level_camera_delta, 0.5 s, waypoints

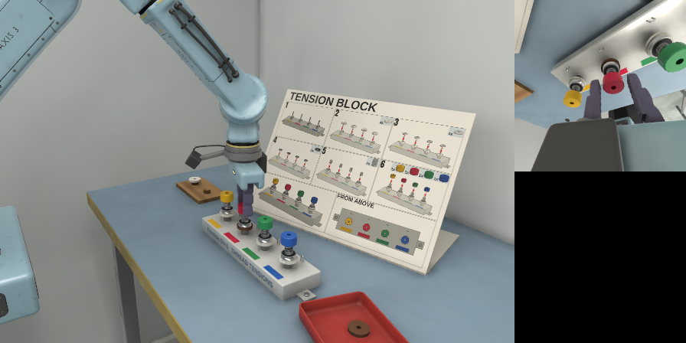R -27 335 762, -1 100 0, 26 0 -96, 36. Camera 427, 0 34 94, 100 0 0

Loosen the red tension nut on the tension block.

R519500494498633500500
